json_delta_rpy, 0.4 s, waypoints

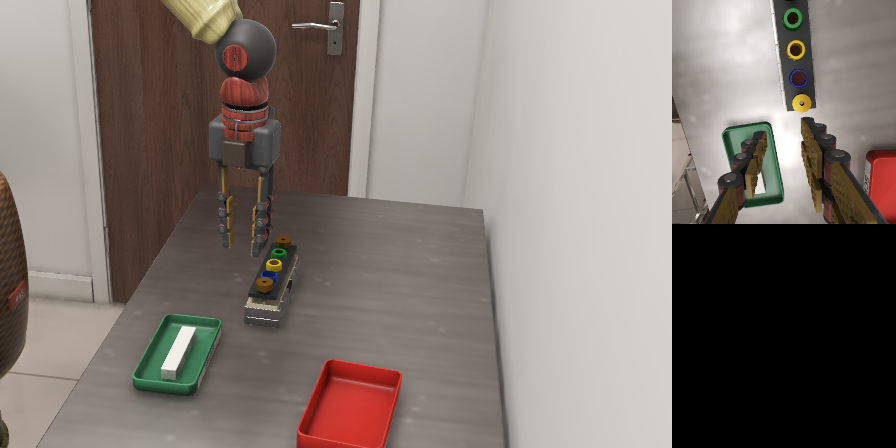R 616 -107 160, 0 -1 -100, 99 -14 0, 36. Camera 821 -1220 747, -6 89 -45, 99 9 5

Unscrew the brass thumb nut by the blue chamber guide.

{"arm": {"position": {"x": 17.0, "y": 12.1, "z": -28.4}, "rotation": {"roll": 0.6, "pitch": -0.4, "yaw": -47.4}}}
